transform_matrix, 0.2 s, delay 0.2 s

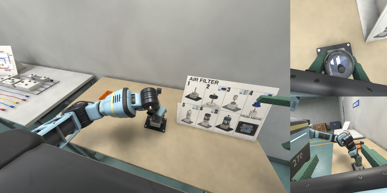R 342 -231 1226, 6 100 -7, 99 -5 9, 110. L 500 44 951, 39 -17 -91, -41 -91 0, 58. Base. Head 15 42. Camera 141 22 1409, 71 20 -67, 26 -96 0
right matrix: -0.090 0.994 0.060 0.342 0.072 -0.053 0.996 -0.231 0.993 0.094 -0.067 1.226; gripper: 0.110
left matrix: 0.827 -0.407 0.389 0.500 -0.369 -0.914 -0.172 0.044 0.425 -0.001 -0.905 0.951; gripper: 0.058
base: 0.000 0.000 0.000
head: 0.267 0.736

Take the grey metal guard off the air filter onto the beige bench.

right matrix: -0.091 0.994 0.060 0.342 0.073 -0.053 0.996 -0.231 0.993 0.095 -0.067 1.226
left matrix: 0.827 -0.406 0.389 0.500 -0.371 -0.914 -0.166 0.045 0.423 -0.007 -0.906 1.000; gripper: 0.049
head: 0.265 0.736
